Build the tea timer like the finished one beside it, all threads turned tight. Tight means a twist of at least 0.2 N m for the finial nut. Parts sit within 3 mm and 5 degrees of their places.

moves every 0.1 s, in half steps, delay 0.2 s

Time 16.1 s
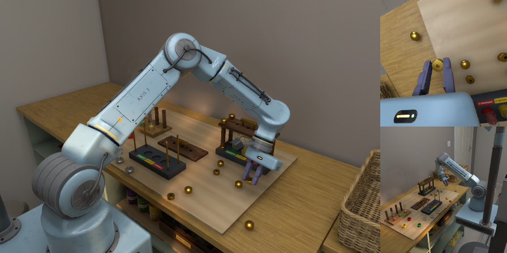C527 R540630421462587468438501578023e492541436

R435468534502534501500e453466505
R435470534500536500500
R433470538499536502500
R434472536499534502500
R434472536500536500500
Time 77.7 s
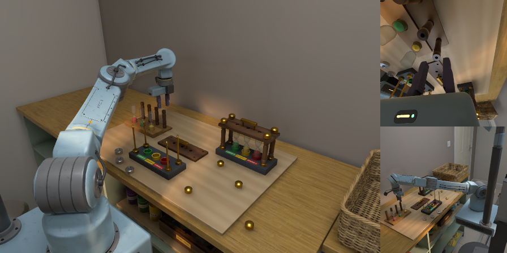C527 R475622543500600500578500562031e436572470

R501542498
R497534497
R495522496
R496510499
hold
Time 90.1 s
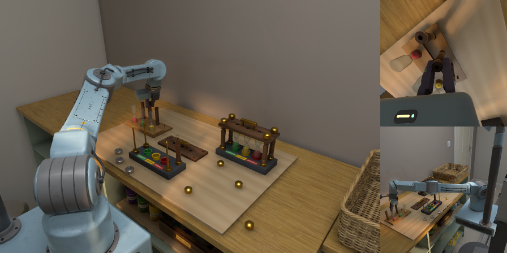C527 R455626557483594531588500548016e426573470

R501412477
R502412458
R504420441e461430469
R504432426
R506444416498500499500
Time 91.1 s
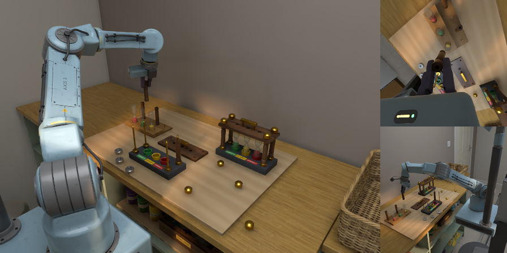C527 R458592523484594531588499548016e409536450

R507500397
R507506402
R507508408
R507512429
R506512453
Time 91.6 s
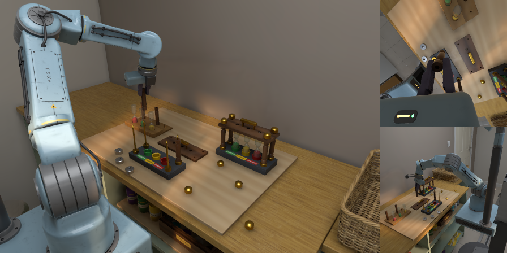C527 R459592496484594531588500548016e403522435

R502512473
R501508486
hold
hold
R500500500
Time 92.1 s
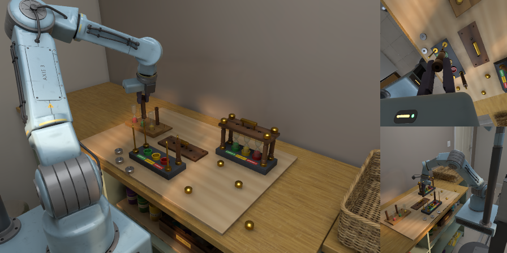C527 R460594489484594530588500548016e403520432

hold
R500502500
R496508505
R494516510
R494518509
R499518504
R503518499
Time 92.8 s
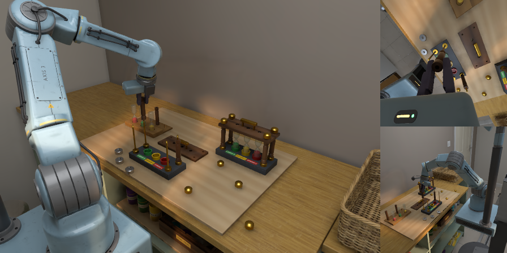C527 R459597490484594530588500548016e402522434

R503518499e496512509
R497508501e493510506
R495500502
R498502499
R501502496
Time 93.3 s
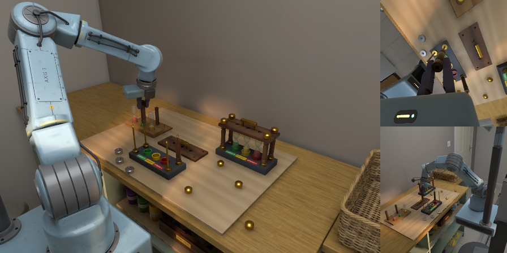C527 R459600490484594530588499548016e401524436

R501506498502500501500
R500508500
hold
hold
hold
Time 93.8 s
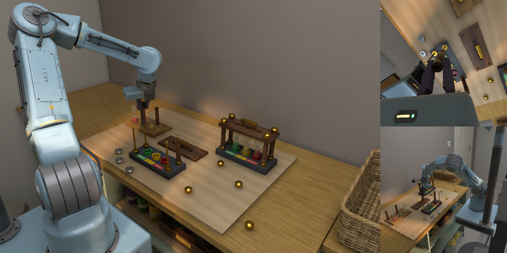C527 R459601490484594531588499548016e401524436

R499516502
R499534502
R500548500
R501554498
R502556501
R502554501
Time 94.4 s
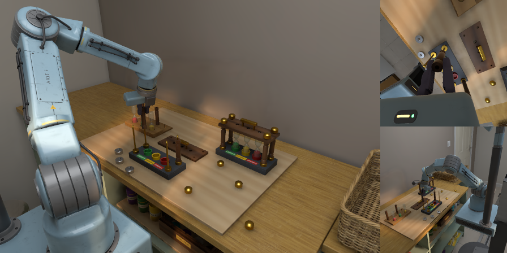C527 R459609490484594531588499548016e401528441

R501548498
R500542500e496530522
R500530500
R500518500
R501510498
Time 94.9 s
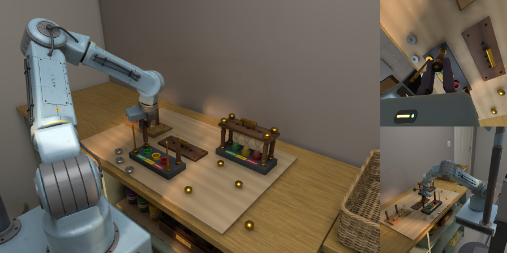C527 R459623490484594531588499548016e401536447

hold
hold
R502502501498500499510
hold
hold
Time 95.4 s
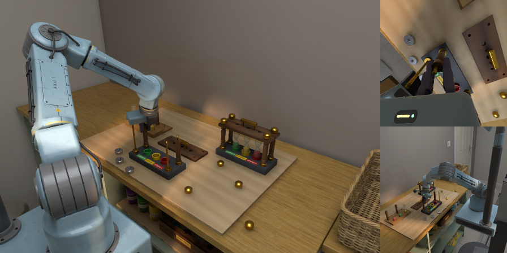C527 R459624490484594531588499548016e402536447

hold
R500492500
R502478501
R502466501
R502460501
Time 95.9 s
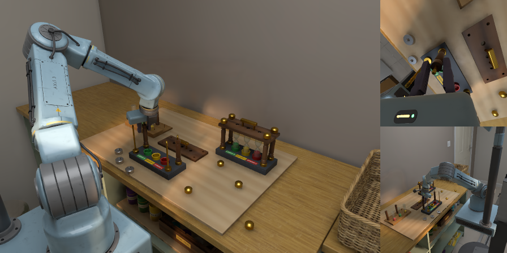C527 R460623490484594530588499548027e402536447

R498464521502500501500
R490476556504500501500
R485490587505500504504
R481498600505500504500
R483502607506500502500e503552540
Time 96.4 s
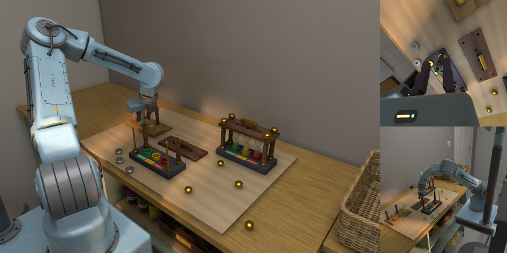C527 R458615501483593533588500548027e402535446

R481504613507500503500e506558543
R480506615507500505500
R481506611507500505500
R483508614507500503500
R483510614509500504500
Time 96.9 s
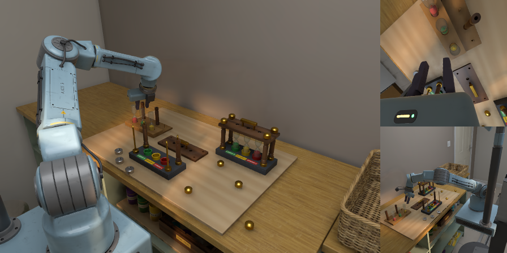C527 R454615528480591536588500548031e405546455

R484510605509500504500
R484512599507500503500
R485512591506500502500
R491512572506500502500
R494512547
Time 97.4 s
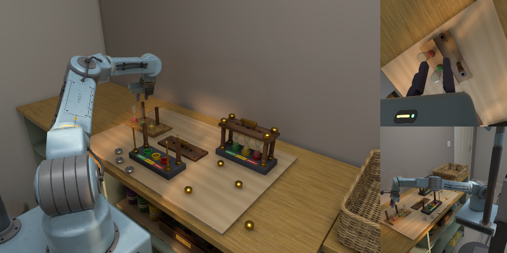C527 R449618557477588542588500548031e416563466

R496510526503500503500
R499508513
R500502504
hold
hold
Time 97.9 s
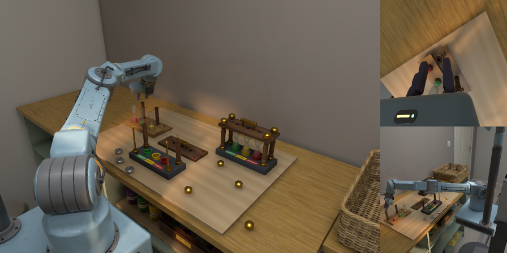C527 R447621567476587543588501548031e426573470

R500500500
hold
R500506500
R500518500501502498500e488514502
R500532500
R496540499
R499542497
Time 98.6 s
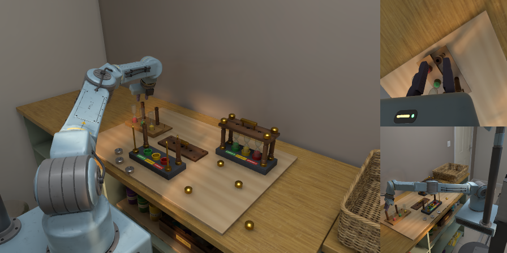C527 R447624567477587544588499548031e425575470

R496530499
R496518499
R499508497
hold
R500500500
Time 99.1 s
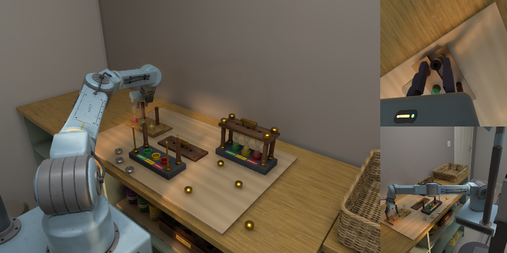C527 R446631566477587544588500548031e423578470

R500500500502500501469
R500500500
hold
R498500499
hold
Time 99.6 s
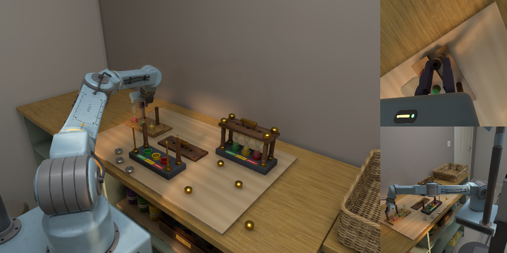C527 R446631566476586545588499548017e423577470

hold
R500494500
R500478500
R500462500
R501450498500498500500
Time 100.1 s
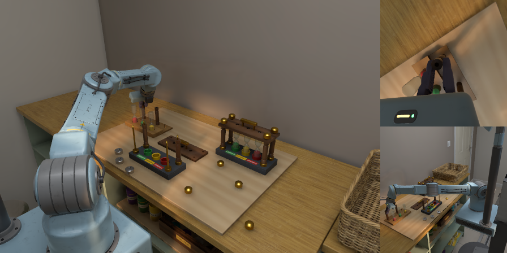C527 R446629566476586545588499548016e423576470

R500438494
R501420481500496500500e490454487
R502412462498496499500
R503416443498494499500
R504426426500494500500
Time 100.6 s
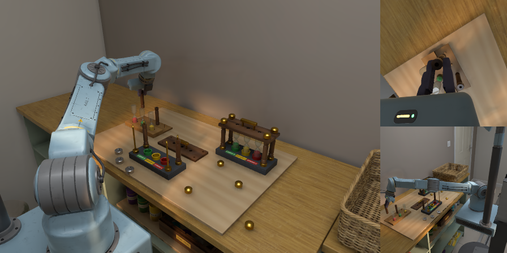C527 R447613563476586544587499550016e422568468

R503442413500494500500
R504454405498494499500
R505464401e461428448
R507472397498496499500e466432445
R506480393498494499500e474430442
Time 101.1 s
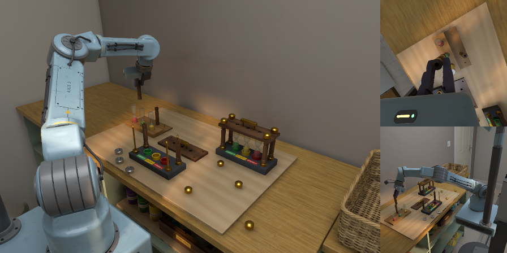C527 R448595541474586543584499554016e411545457

R508486393498494499500e483434441
R507492395498494499500e490438440
R507496391498494499500e493440437
R506498393498494499500e497444438
R507502395498494499500e502448441
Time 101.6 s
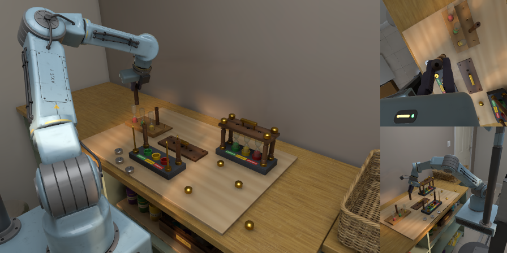C527 R450590509472586542581499558016e404523437

R507508397
R506512410498496499500
R504512431498496499500
R503512454498496499500
R501510475
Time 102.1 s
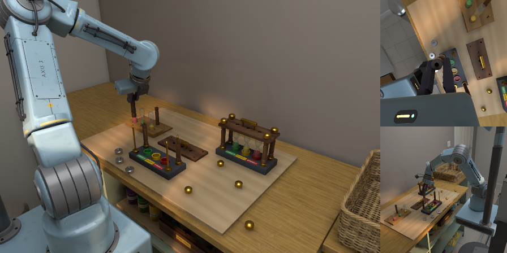C527 R452592484470587540579499562016e406512422

R500506489500500500500
hold
hold
R497510503
R493520506502500501500
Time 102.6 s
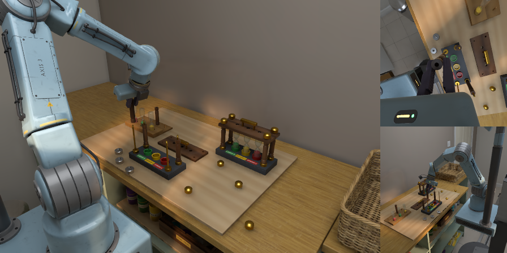C527 R452594480470587540578499562016e406510421

R496522505
R497518501502500501500
R501516498
R501520498
R497518503
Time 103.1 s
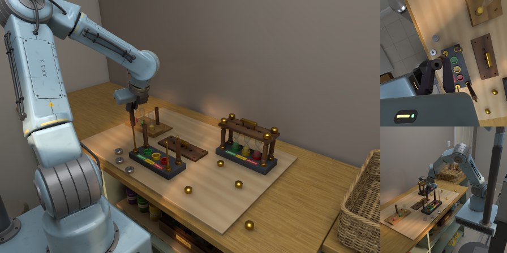C527 R451597481469586541578498562016e406512423

R493510506
R495510502
R501512498
R501514498
R499518502
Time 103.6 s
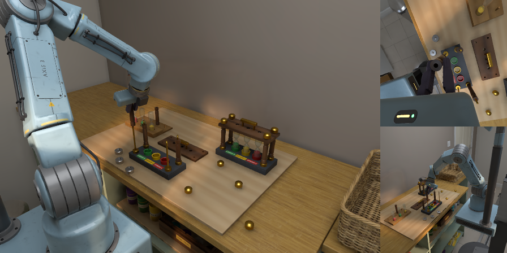C527 R451599481469586541578498562017e407512424

hold
hold
hold
R497504503
R497494503
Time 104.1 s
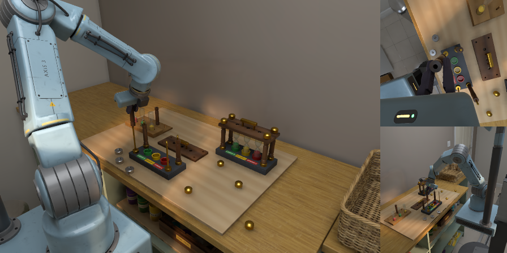C527 R451600481469586541578499562017e407513425

R497484501
R503476499e496494488
R506484496
R506494496498498499500
R506500496
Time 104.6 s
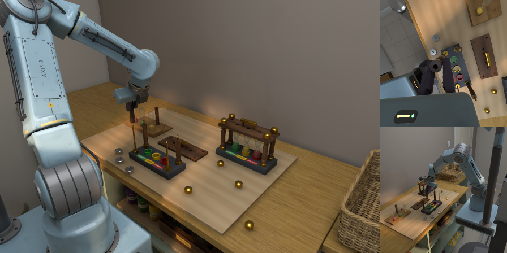C527 R451596481470586541578498562016e406512423

R503500499
hold
hold
R495510502
R491518507
R491518505
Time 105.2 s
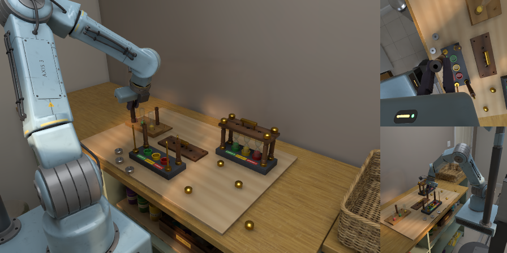C527 R452596480470587540578498563016e406512423

R497516501
R503518499
R503518499
R499508502
R495500502
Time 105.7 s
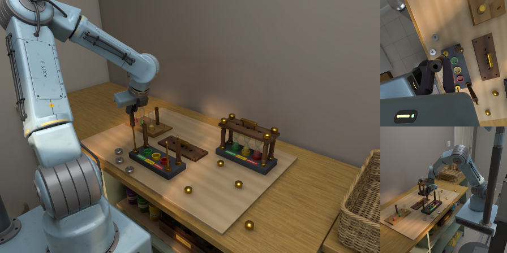C527 R451601481469587540578499563016e406514426

R497500501498500499500
R501502496
R503506497
R502508501
R499506502
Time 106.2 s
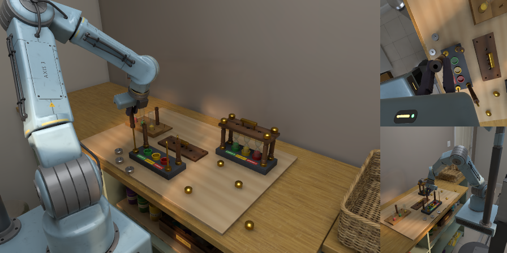C527 R450602481470587539578499563016e406514426

hold
hold
hold
R500516500
R500534500
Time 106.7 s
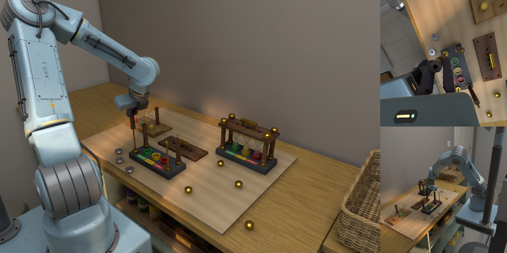C527 R450603481470587539578499563016e406515427

R502548501
R502552501
R500556500
R500556500e496538542
R502550501
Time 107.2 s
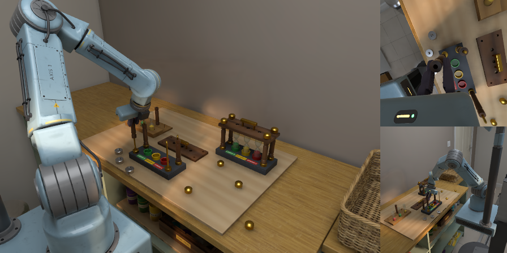C527 R451614481469587539578499563016e406520433

R502540501
R502528501
R502520501
R502510501
hold
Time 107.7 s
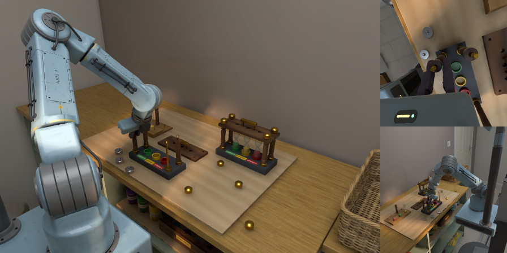C527 R451626481469587539578499563016e406528443

hold
hold
R502500501500502500510
hold
hold
hold
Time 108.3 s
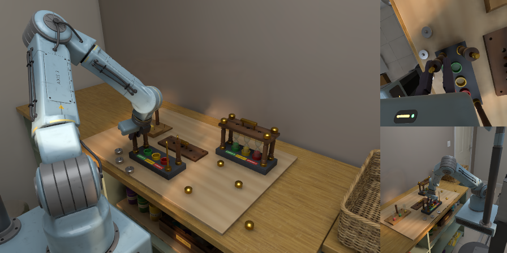C527 R451626481470587539578499562024e406529443

R502492501
R501480503
R501470503
R500464500
R500458500
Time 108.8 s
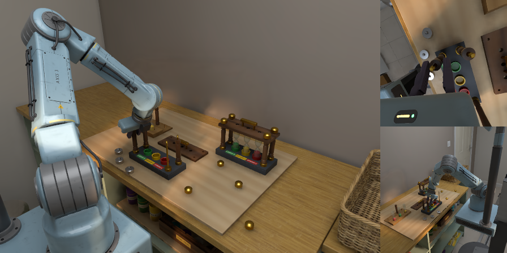C527 R451622482470587539578499562027e407526441

R500452504498500499500
R506450524495502496504e488488482
R512454556491504494500e483510504
R519466583490506492500e489532528
R522486597490508492500
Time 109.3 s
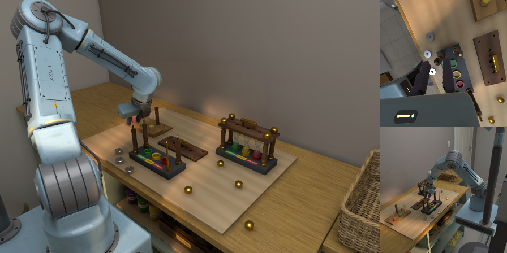C527 R452610485472588537579499561029e405521435

R522502601490508492500
R522512601490506494500
R521516599490506494500
R521520599490508492500
R521524599490508492500e532582560
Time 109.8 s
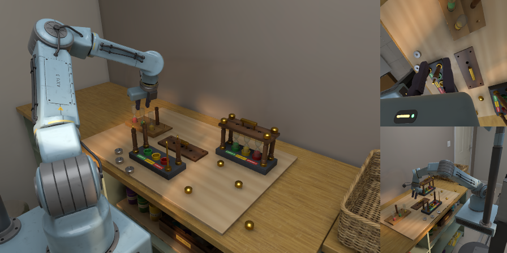C527 R458609512480594529583500556031e406534447

R523526600490508494500e543586558
R520528590490506494500e553580551
R518528578491506494500e558574543
R517526571493504495500
R515524560495504496500
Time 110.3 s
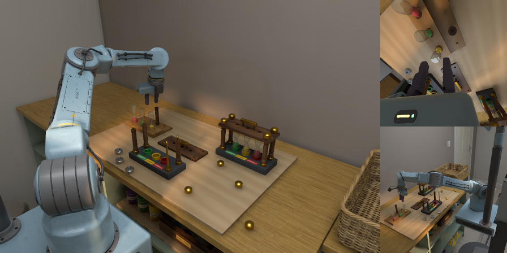C527 R464616540489598519587500550031e419559465

R511522543496504499500
R507516526498502499500
R506510513
R500504504
R500502500500500500500
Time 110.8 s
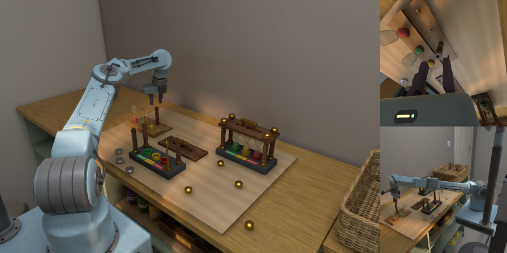C527 R466621550492599515588500548031e432570470

hold
hold
hold
hold
R498514499
R498530499
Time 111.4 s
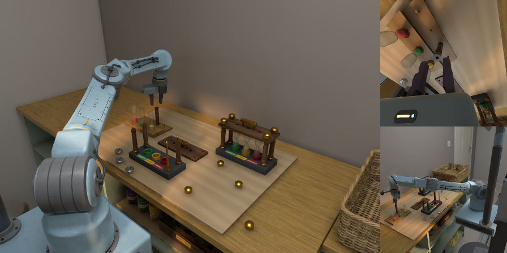C527 R466621550492599515588500548031e432571470

R498540499
R498540499
R496532499
R494524498
R496510499
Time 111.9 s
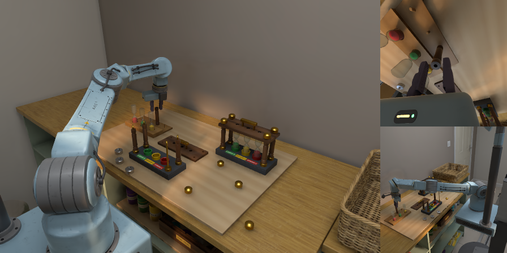C527 R466631550492599515588500548031e430575470

hold
hold
R500500500502500501469
hold
hold
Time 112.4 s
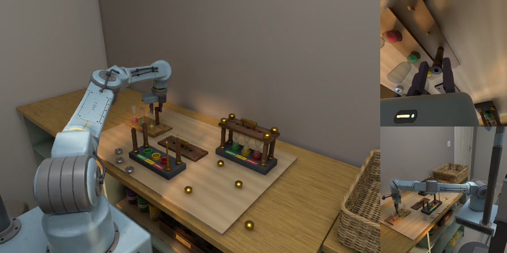C527 R465632550492598516588500548028e429575470

hold
hold
hold
R500490500
R500476500
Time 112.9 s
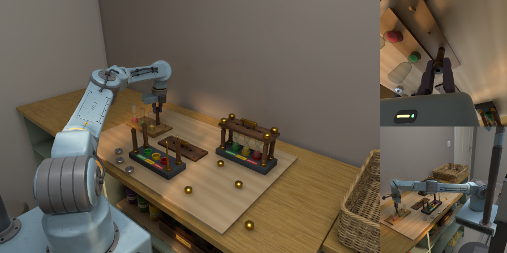C527 R465632550491598516588500548016e429575470

R501460498
R501448498
R503432488e497466492
R507416473
R508412454
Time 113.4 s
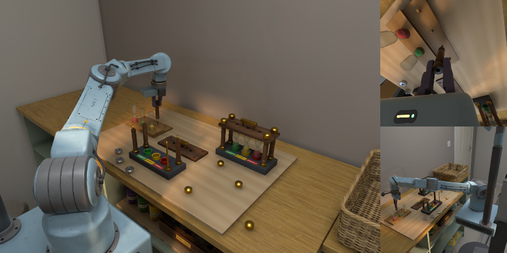C527 R465622549492598516588500548016e430571470

R511422435
R515436420
R517446408
R519458404e461434458
R521466399
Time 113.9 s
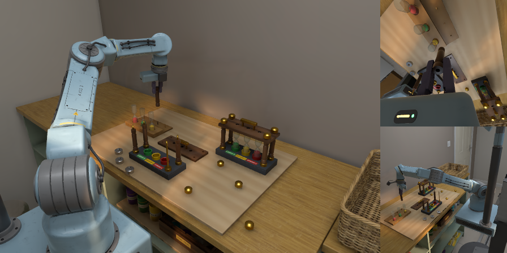C527 R468601532491598517588500548016e422551462

R519474398
R521480394498498499500
R521484394
R523488393
R523492395e492456456
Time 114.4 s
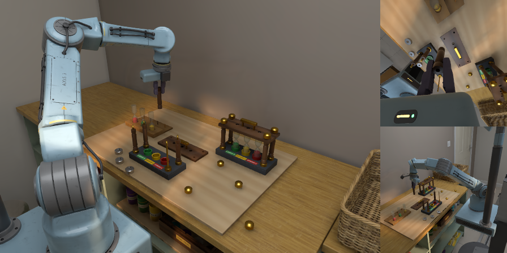C527 R474592502491598516587499548016e413530446

R522494397
R520498396
R521502392
R522504397
R522506401
